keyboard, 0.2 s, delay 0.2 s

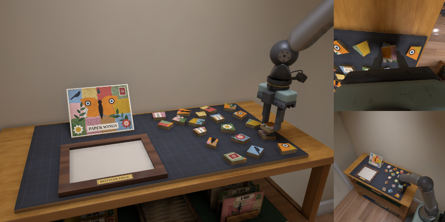R 336 386 801, 0 100 0, 45 0 -89, 39. Base. Camera 449, 1 40 92, 100 -1 0

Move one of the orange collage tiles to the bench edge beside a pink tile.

> d24 f12 w15 e2 x3
